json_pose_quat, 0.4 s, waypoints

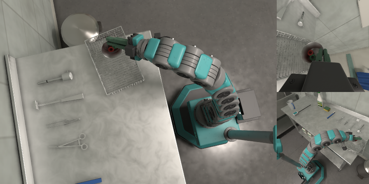R 514 -331 1052, 72 -51 -47, -6 -72 70, 4. Camera 475 -8 1924, -2 -14 -99, -98 21 -1
{"arm": {"position": [0.514, -0.331, 1.052], "rotation": [0.357, 0.848, 0.123, 0.372], "gripper": 0.004}}

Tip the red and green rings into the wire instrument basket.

{"arm": {"position": [0.519, -0.317, 1.037], "rotation": [0.416, 0.808, 0.228, 0.350], "gripper": 0.000}}
